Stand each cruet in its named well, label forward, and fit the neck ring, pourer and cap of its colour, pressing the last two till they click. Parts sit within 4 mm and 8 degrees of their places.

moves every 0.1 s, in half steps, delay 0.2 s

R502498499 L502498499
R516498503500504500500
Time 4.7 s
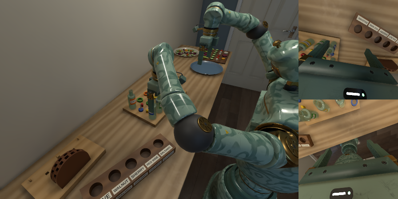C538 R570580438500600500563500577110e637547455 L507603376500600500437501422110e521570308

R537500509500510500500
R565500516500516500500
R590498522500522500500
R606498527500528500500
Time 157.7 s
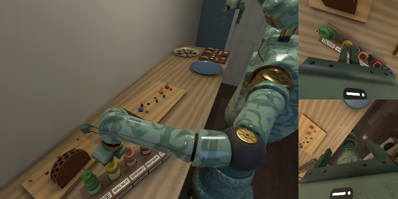C538 R624549501499600500594500534110e687527513 L458620324473595516550500587009e542570296

L499504498499500496515
L498502499
L500502500
hold
L501498502
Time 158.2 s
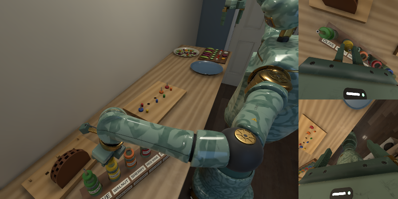C538 R623549501500600500594500534110e687527513 L457620324474595515550500587024e541570296

L501478502
L501454504500500500512
L510434520500506500500
L519430545500510500500
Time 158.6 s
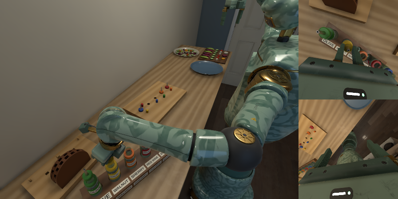C538 R623549501500600500594500534110e687527513 L457617324475596515550500587024e541569296

L529454575500514500500
L537484596500516500500
L542502605500514500500
L544512606500514500500
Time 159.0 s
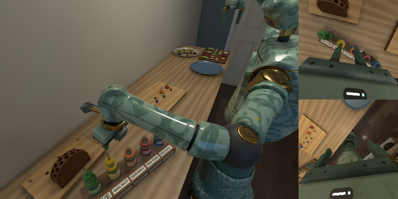C538 R623549501500600500594500534110e687527513 L461606333475595517556500583036e541568297

L545516608502514499500
L543520609502514499500
L542520607502514499500e475492528
L542522605502514499500e470488533
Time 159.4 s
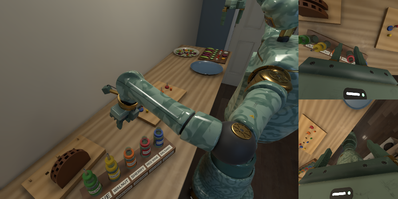C538 R623549501500600500594500534110e687527513 L470608356477595519564501577036e538568299

L542522605502514499500
L544524604500514500500
L544524606500514500500
L542522605502514499500
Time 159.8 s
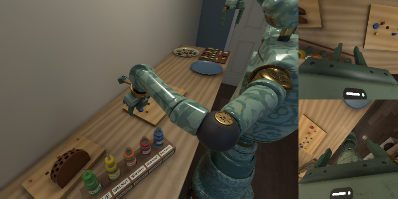C538 R623549501500600500594500534110e687527513 L479613378479595521571500570036e532566307

L544522604502512499500e466498563
L543522602502512499500e467496574
L542522605502514499500e470498577
L541522603500514500500
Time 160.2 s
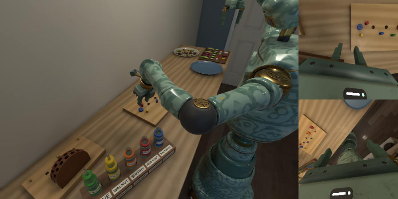C538 R623549501500600500594500534110e687527513 L488618400481595523578500563036e524566320

L543524602500514500500
L544522604502512499500
L544522604502512499500
L541522601501514502500
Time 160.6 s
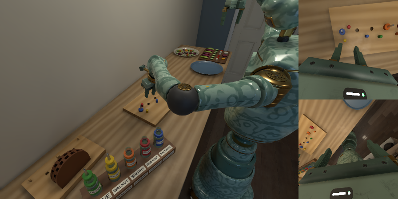C538 R623549501500600500594500534110e687527513 L499624426484596525584500554036e518566343

L541526601501514502500
L541526601502514499500
L543528602502514499500
L540528599501512502500
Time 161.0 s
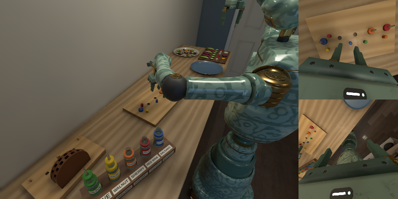C538 R623549501500600500594500534110e687527513 L506628445486596526589501546036e517568358

L535530590501512502500
L529530575502510501500
L520526550502506499500
L509518526
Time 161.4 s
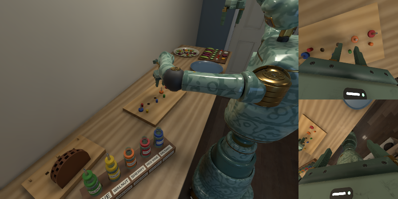C538 R623549501500600500594500534110e687527513 L515635466489596527593501537036e521573379

L503510510
L501504502501500502500
L500502500
hold
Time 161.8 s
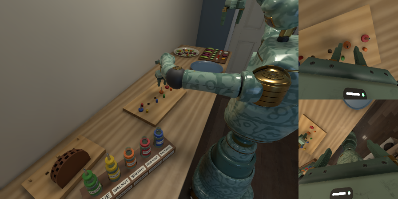C538 R623549501500600500594500534110e687527513 L518639474490595528594500535036e524576386

hold
hold
hold
L499514498500500500496
L499530498500500500493
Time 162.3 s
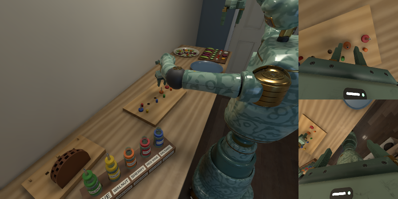C538 R623549501500600500594500534110e687527513 L518640474489595528594501535036e524576387

L501542498
L501546498500500500496
L499536498
L499522498500500500497
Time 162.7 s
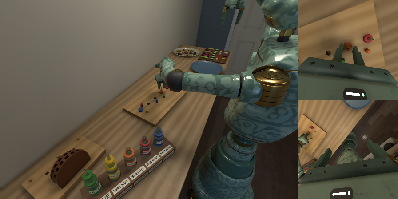C538 R623549501500600500594500534110e687527513 L518647474489595528594500535025e525579387

L501510498
L502504499
L500500500
L500500500
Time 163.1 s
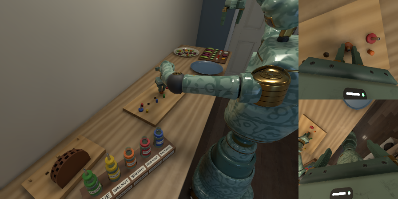C538 R623549501500600500594500534110e687527513 L518651473489595528594500535022e526583387

L500500500500500500478
hold
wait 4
L499478498
L498454494
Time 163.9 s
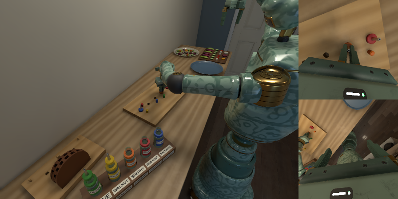C538 R623549501500600500594500534110e687527513 L518651474489595528594500535009e526583387

L492436473
L486430448
L477438425
L471452411
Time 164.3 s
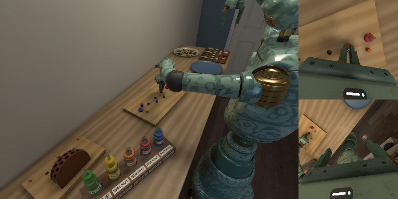C538 R623549501500600500594500534110e687527513 L517643471489595528594501535009e523578384

L469464403499500498500
L468466401
L470470398
L470474398
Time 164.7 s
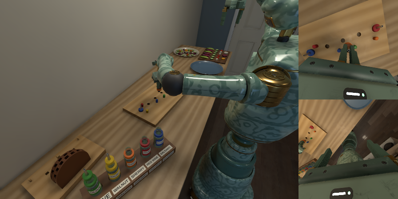C538 R623549501500600500594500534110e687527513 L512632454489595528594500535009e518571366

L468476399
L467476397500500500500
L470478398
L467478397
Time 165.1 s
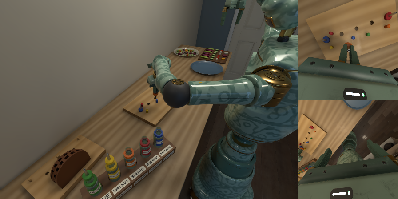C538 R623549501500600500594500534110e687527513 L505626432489595529594500535009e517568344

L467478397
L467478397
L468478399
L468478399
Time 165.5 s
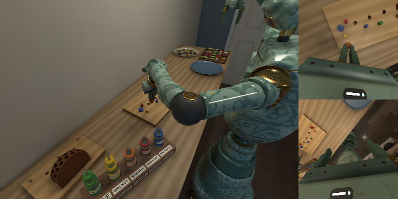C538 R623549501500600500594500534110e687527513 L498622411490595529594500535009e522567325

L467478397
L467478397
L470480398
L470478398498500501500
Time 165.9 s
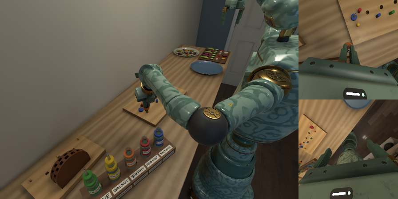C538 R623549501500600500594500534110e687527513 L491617389490595529594499534009e531567309

L468478399
L468482399
L468484399
L468484399
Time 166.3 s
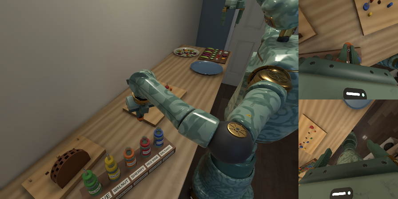C538 R623549501500600500594500534110e687527513 L484612368490595529594499534009e539568299

L471488402
L473494410
L479506431
L485516454
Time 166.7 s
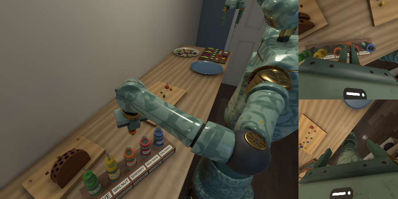C538 R623549501500600500594500534110e687527513 L477609346490595530594499534009e544569294

L492520477
L498520494498498501500
L502514499
L502506499
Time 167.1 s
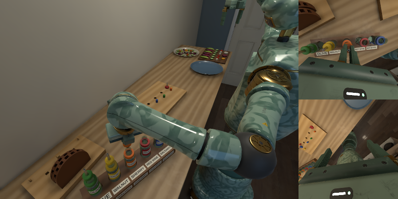C538 R623549501500600500594500534110e687527513 L473612336490595529594499534009e546570293

L500502500
hold
hold
hold
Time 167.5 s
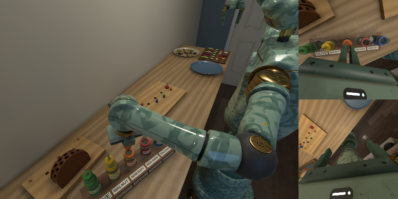C538 R623549501500600500594500534110e687527513 L473614335490595529594500535009e546570292

L501502502
L501508502
L500510500
L500508500
L500508500
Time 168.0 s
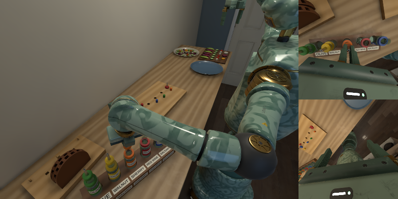C538 R623549501500600500594500534110e687527513 L473615336490595528594500535009e546570292

L500508500
hold
hold
hold
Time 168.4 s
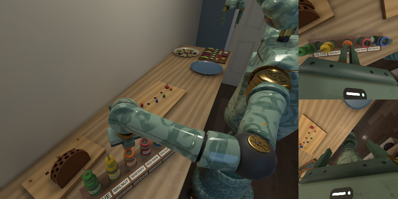C538 R623549501500600500594500534110e687527513 L473617336490595529594500535009e546570292

L502510499
L502520499
L500522500
L500520500
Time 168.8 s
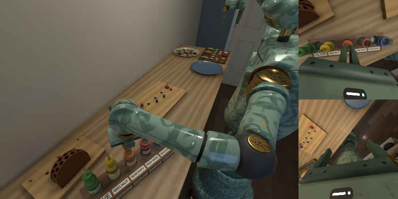C538 R623549501500600500594500534110e687527513 L473618336490595529594499535009e546570292

L500522500
L499526498
hold
hold
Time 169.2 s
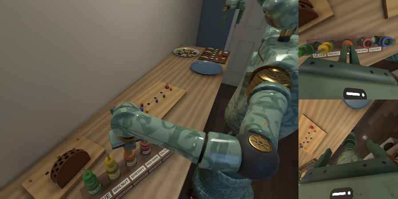C538 R624549501499600500594500534110e687527513 L473620336489595529594500535009e546570292

hold
hold
L498512501
L498504501499500496516
L498502501
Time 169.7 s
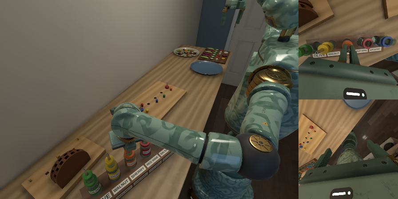C538 R624549501499600500594500534110e687527513 L473620336489595529594500535009e546570292

hold
hold
L502498499
L500480500
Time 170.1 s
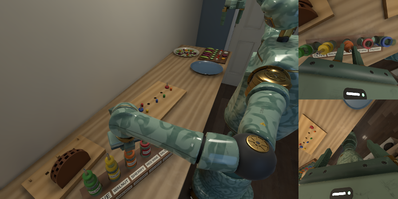C538 R623549501500600500594500534110e687527513 L473620336490595529594499535025e546570292

L501456504500500500511
L507436519
L515428539500496500500
L525450568500494500500
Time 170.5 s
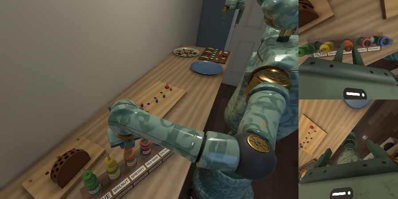C538 R623549500500600500594500534110e687527513 L473616336490595529594499535036e546570293

L533480590500492500500
L536500600500492500500
L537508604500494500500
L537514602502494499500
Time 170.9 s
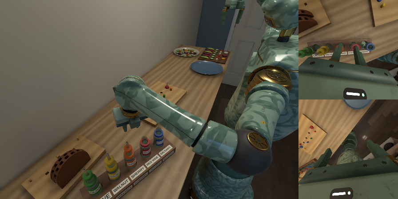C538 R623549501500600500594500534110e687527513 L479606352488595528592499540036e542569295

L537516604502494499500
L539518601502494499500
L539520601502494499500e462494544
L539520601502494499500e460492551
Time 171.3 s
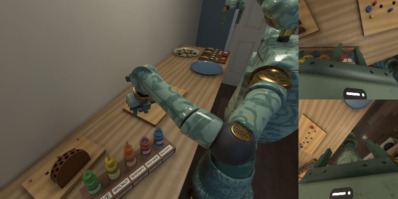C538 R623549501500600500594500534110e687527513 L486608371487595527590500544036e538569300

L536520600500494500500e458494559
L536522600500494500500
L536520600502496499500
L538522599502496499500
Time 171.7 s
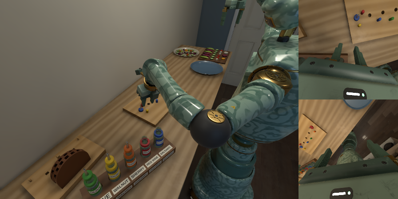C538 R623549501500600500594500534110e687527513 L494613393486595526588500548036e529567311

L538522598502494499500
L538520599500494500500
L538520599500494500500
L538520599502494499500
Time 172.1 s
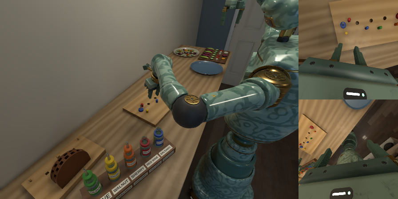C538 R623549501500600500594500534110e687527513 L502618414485595526586500551036e521568328

L538522599502494499500
L536522600500494500500
L536522598501494502500
L538522598501494502500
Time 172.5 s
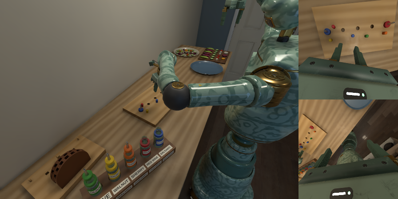C538 R623549501500600500594500534110e687527513 L510623436484595525583499555036e517571349

L538522598500494500500
L536522598502494499500
L535524596502494501500
L535528596501494502500
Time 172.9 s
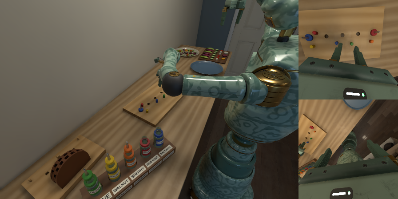C538 R623549501500600500594500534110e687527513 L518628457482596524581500559036e519573372

L535528594501494502500
L530528585500494500500
L526528572
L515524546502498501500
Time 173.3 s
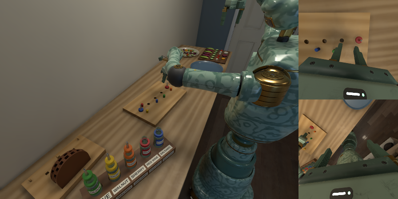C538 R623549501500600500594500534110e687527513 L526633478481595523578500563036e528577393

L506518523
L500510508
L499504502
L500502500
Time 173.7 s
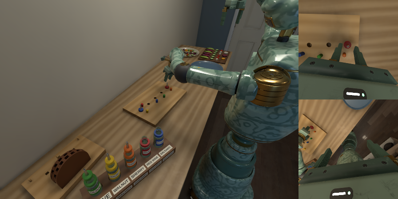C538 R623549501500600500594500534110e687527513 L530639489481595523576500565036e536580404

hold
hold
hold
hold
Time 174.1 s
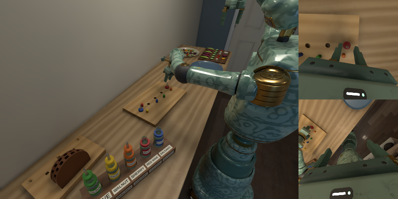C538 R623549501500600500594500534110e687527513 L530640490480595523576500565036e537581405

L499514498500500500496
L499530498500500500493
L501542498
L501546498500500500496
L501538498
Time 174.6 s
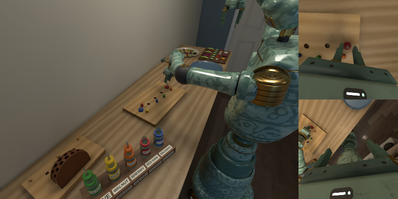C538 R623549501500600500594500534110e687527513 L530643490480595523576500565029e537582405

L499524498500500500497
L499510498
L499504498
hold
